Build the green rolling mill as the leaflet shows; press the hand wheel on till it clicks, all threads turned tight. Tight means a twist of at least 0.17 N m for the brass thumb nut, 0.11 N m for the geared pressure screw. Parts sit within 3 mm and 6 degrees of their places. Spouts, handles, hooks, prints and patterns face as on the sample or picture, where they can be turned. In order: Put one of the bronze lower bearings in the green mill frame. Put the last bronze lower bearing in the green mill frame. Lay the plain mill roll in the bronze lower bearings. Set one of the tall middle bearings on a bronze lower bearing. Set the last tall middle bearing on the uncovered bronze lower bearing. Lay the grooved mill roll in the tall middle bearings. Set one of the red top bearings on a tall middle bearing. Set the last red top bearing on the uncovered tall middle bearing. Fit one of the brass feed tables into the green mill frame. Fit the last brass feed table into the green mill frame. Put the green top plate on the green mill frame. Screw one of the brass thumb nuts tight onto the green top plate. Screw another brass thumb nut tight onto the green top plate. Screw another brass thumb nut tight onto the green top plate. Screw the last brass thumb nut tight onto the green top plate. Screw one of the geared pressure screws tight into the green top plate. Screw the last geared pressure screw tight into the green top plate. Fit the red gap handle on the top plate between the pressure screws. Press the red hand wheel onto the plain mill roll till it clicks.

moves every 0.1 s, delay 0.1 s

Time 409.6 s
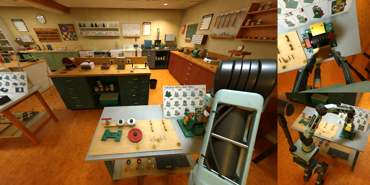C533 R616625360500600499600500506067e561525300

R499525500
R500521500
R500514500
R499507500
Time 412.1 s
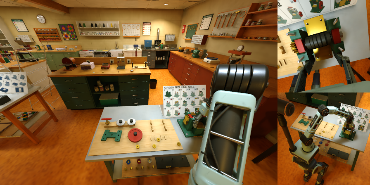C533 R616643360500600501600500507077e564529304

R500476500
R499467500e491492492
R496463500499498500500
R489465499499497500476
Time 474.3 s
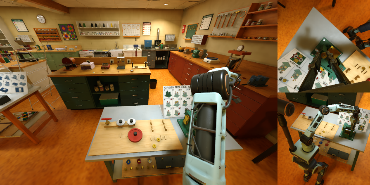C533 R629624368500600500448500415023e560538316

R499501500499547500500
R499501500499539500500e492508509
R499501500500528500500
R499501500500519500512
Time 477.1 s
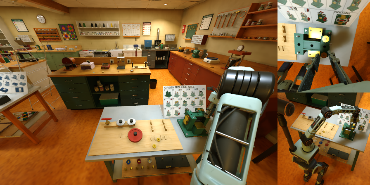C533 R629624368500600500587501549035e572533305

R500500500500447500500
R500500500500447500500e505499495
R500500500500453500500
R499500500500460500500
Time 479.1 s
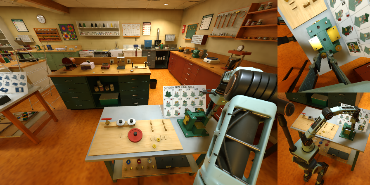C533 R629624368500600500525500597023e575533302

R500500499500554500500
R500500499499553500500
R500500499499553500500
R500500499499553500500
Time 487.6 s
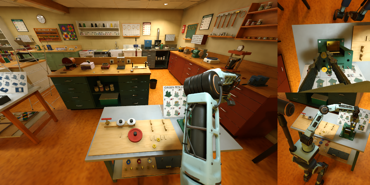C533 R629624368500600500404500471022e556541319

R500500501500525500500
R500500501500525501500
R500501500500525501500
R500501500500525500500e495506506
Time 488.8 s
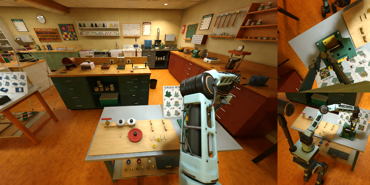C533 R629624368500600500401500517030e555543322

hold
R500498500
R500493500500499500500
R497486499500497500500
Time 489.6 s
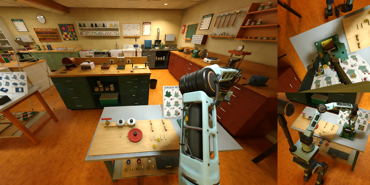C533 R622616366500600500400500499034e551538318

R461505487499470500500
R460505487499469500500
R459507486500468500500
R461508486500469500500
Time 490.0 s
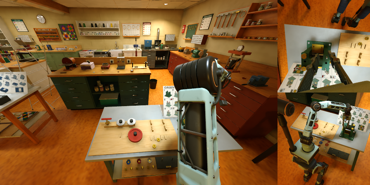C533 R605619360500600500411500454037e540527308

R460512486499469500500
R459515487499469500500
R459518487500469500500
R461519486500469500500
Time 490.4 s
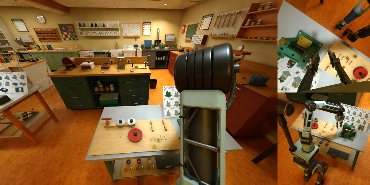C533 R588624354501600500442500418037e534519295

R460521486499469501500
R461521487499470501500
R461521487500470500500
R459521486500468500500
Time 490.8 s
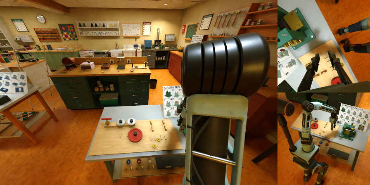C533 R572633349501600500480500402037e532515287

R460520486500469501500
R461521487500469501500
R461521487500469500500
R461521486500470500500
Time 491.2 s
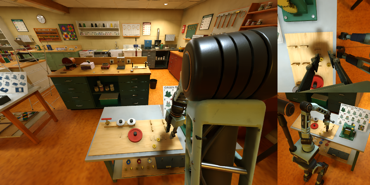C533 R552643343501600500534500406037e531513282

R461520486500470501500
R464518488500472501500
R469516490500476500500
R476513491500481500500
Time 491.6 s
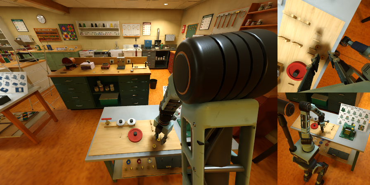C533 R536652337501600500571500430037e528513282

R484508494500488501500
R491504497500493501500
R496502499
hold
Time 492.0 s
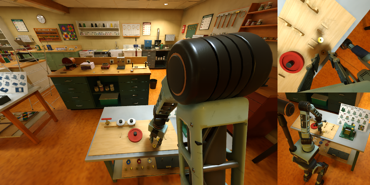C533 R530655335500600500582500443037e526514283

hold
R501505501
R501510502
R501514502
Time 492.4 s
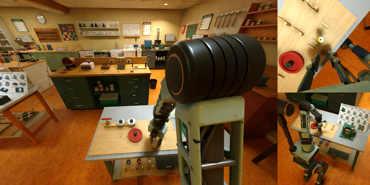C533 R530656335500600500582500443037e526514284

R501515501
R501512500
R500506500
hold
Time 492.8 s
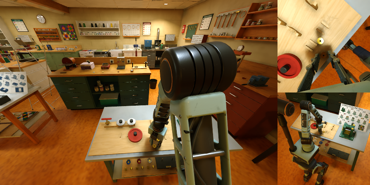C533 R530662335500600500582500443037e525517289

R500500500
R500500500500500500479
hold
R500501500
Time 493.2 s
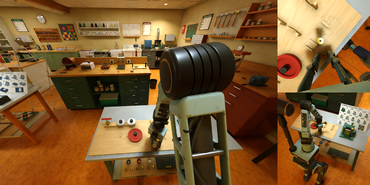C533 R530663335500600500582500443032e525517290

hold
hold
hold
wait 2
R500494500
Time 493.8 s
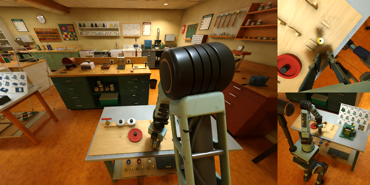C533 R530663335500600500582500443024e525517290

R502487501500498500500
R506479504500493500500
R512475508500487500500
R520477514500479500500
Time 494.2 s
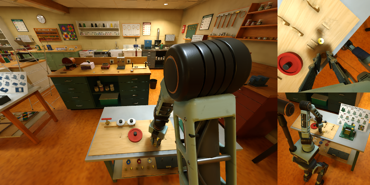C533 R531657336500600501585500447024e526515285

R526482517499472500500
R528485519499470500500
R528485519500470499500
R530484519501469499500
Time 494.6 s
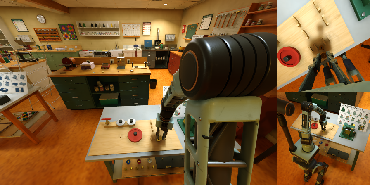C533 R541649343499600499598501482024e532514284

R529484519501468500500
R529484519500469500500
R529484520500469499500
R528485519501469499500
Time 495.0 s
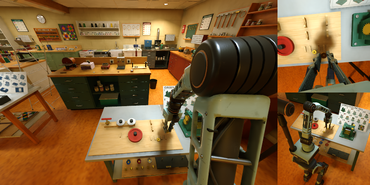C533 R553642350499600500597501524024e538514286

R529484519501468500500
R529484519500469500500
R529485520500469500500
R528485519501469500500e510506510
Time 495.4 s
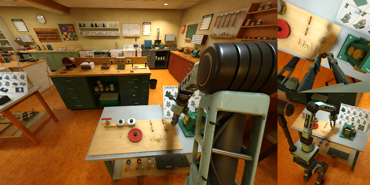C533 R567634360499600499571501570024e544516290

R529484519501468499500
R529484519501469499500
R529484519500469500500
R528485519500469500500
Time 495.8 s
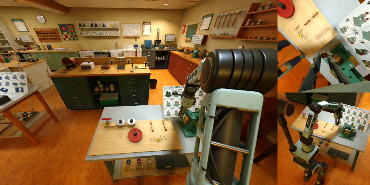C533 R578628367500600499536501593024e550520295

R528485519501469500500
R529484519501469500500
R529484519501470499500
R524488516501474499500
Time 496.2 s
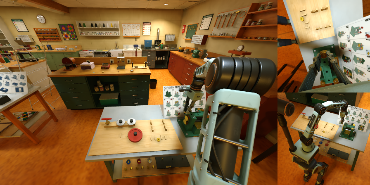C533 R591621375499600499490501599024e558525301

R519491513501478500500
R512499508500487500500
R506505504500494500500
R502505501
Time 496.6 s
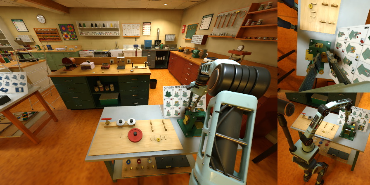C533 R601616382499600499455500589024e564530305

R500502500
hold
hold
R500503500500499499500
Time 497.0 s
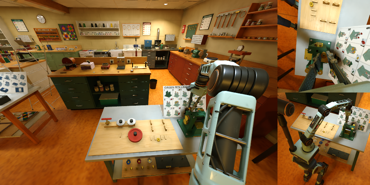C533 R602618382499600499452500588024e565530305

R499506500
R499507500
R500506500
R500506500
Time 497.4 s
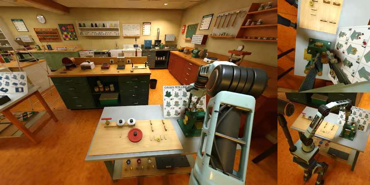C533 R602620382500600499451501587024e564530305

R500506500
R500506500
R500505500
R500503500
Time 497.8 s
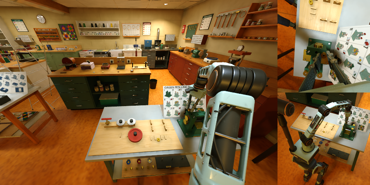C533 R602623383500600499451501587024e565531306

R500501500
hold
hold
R500501500500513500500
R500501500500527500500
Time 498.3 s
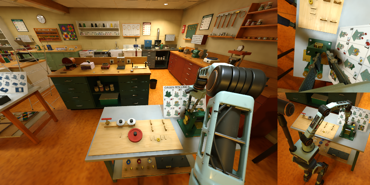C533 R602623382500600499451501587024e565531306

R500501500500539500500
R500501500500547500500
R500501500500550500500
R500501500500551500500
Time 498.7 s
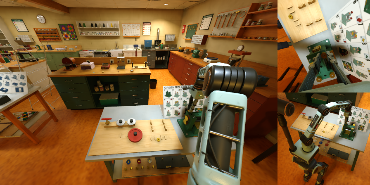C533 R602623383500600499514501599024e562531307

R500501499500550500500
R500501499500551500500e488502506
R500501499500551500500
R500501499499552500500
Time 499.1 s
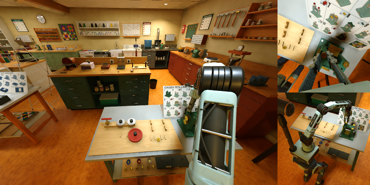C533 R602623383500600500579500561024e558532310

R500501498499551500500
R500501498499551500500
R499501498499551500500
R499501498499551500500
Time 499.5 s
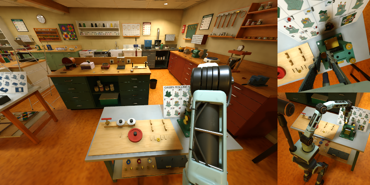C533 R602623383500600500600500498024e554533312

R499501498500552501500e488504508
R499501498500551501500
R498501499499552500500
R498501499499552500500
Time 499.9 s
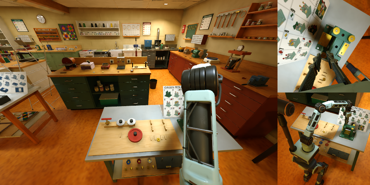C533 R602624383500600500563500422024e549534315

R498501499499551501500
R498501499499551501500
R498501499500551501500
R498502500500551500500
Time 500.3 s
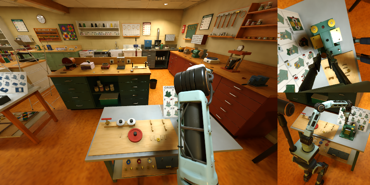C533 R602624383500600500489500401024e545537317

R498502500499550500500
R498502500499549500500e489510509
R498502500500544501500
R499502501500537501500
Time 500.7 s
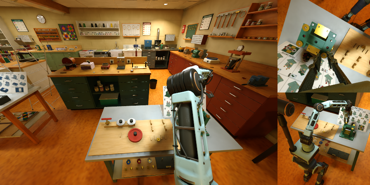C533 R602623382501600500425500434024e541539320

R499502501500528500500
R499502501499518500511
hold
R499501501500502500500
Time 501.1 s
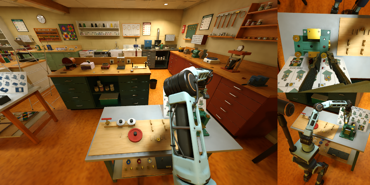C533 R602624382500600499406500466027e539542322

hold
R500499500500498500500
R500500500500486500500
R500501500500473500500
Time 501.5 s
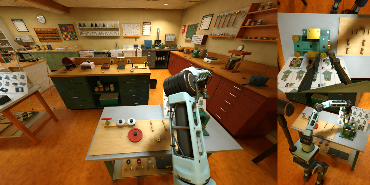C533 R602624383500600499407500463035e539542322

R500500500500460500500
R500500500500451500500e507494495
R500499500500447500500
R500500500500447500500
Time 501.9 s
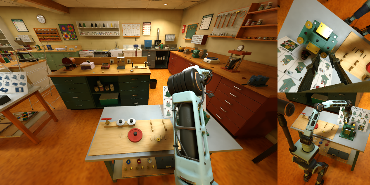C533 R602624382500600499447499415035e541539320

R500500500500446501500
R500500500500446501500
R500500500501446500500
R500499500501447500500
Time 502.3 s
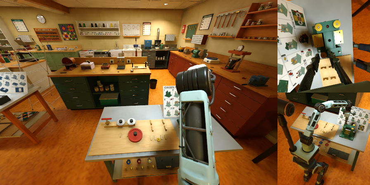C533 R602624383500600499526499403035e546536317

R500499500500447500500e507496495
R500500500500446500500
R499501500500447500500
R500500500500448500500
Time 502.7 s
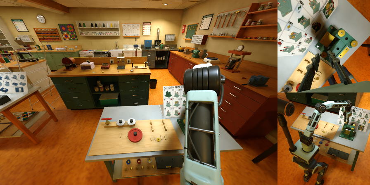C533 R602624383500600499583500444035e550534314

R500500500500447500500
R500500500500446500500
R500500500500447500500
R500500500500448500500
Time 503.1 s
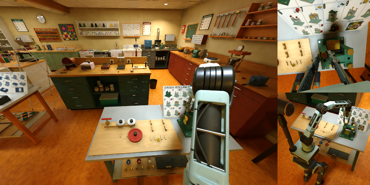C533 R602624383500600499595500531035e555533311

R500499500501447500500
R500499500501446500500e507498495
R500500500500447500500
R499501500500448500500
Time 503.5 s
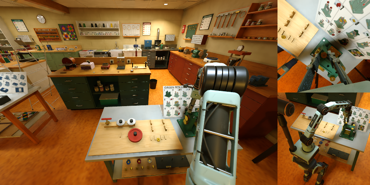C533 R602624383500600500543500590035e559531309

R501500500500453500500
R500499500500460500500
R499500500500471500500
R500500500500481500481
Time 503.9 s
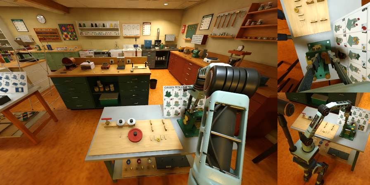C533 R602624383500600499479501598035e563531307

R501500499500490500500
hold
hold
hold
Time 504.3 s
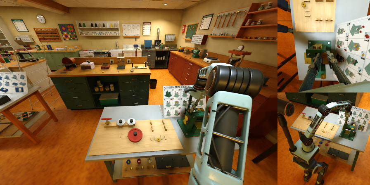C533 R602624382500600499466501594024e564531306

hold
hold
R500500500500514500500
R500500500500529500500
R500500500500541500500
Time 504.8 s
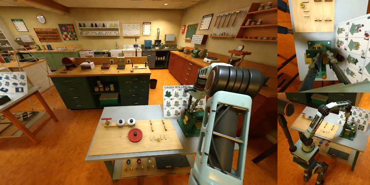C533 R602624383500600499474501597024e563531307

R500500500500548500500
R500500500500552500500
R500500499500554500500
R500500499500553500500e487502507
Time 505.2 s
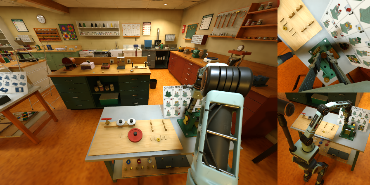C533 R602624383500600499533500594024e560531308

R500500499499554500500
R499500499499554500500
R499501499499553500500
R499501499500554500500
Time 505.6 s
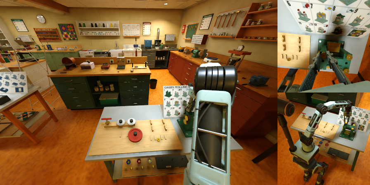C533 R602624383500600500595500532024e555532311

R499501499500553500500
R499501499499554501500
R499501499499553501500
R499501499500552500500
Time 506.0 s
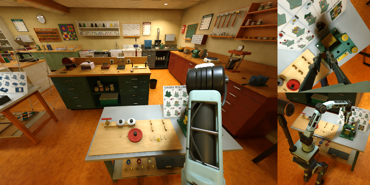C533 R602624383500600500588500452024e551534314

R499501499500553500500e487505508
R499501499499554501500
R499501499499553501500
R498501499500553500500
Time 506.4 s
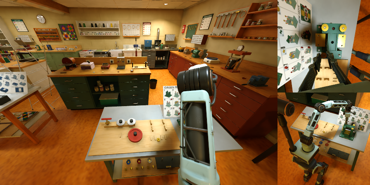C533 R602624383500600500526500403024e546536317

R498501500499553500500
R499501500499553500500
R499501500500552500500
R499501500500548500500e489509508
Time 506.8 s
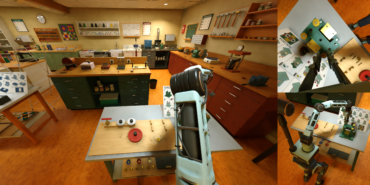C533 R602624383500600499449499414024e542539320

R499501500500540500500
R499501500500529500500
R499501500500518500511
R499501500500510500500
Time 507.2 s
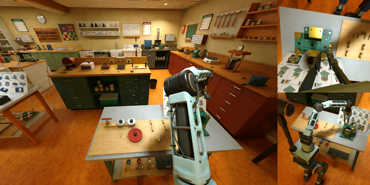C533 R602624382500600500409500459024e539541322

hold
hold
R501500500500497500500
R501500500500486500500
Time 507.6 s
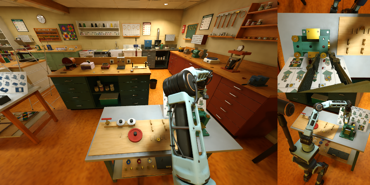C533 R602624382500600500406500467035e538542322

R500499500500473500500
R500499500500460500500
R500500500500450500500
R500500500500447500500
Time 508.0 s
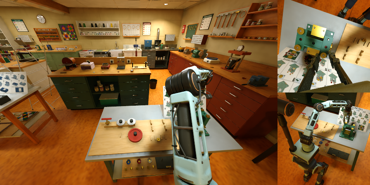C533 R602624382500600499419500441035e541540321

R500500500500446500500e508494494
R500499500500448500500
R500500500500447500500
R500500500500446500500
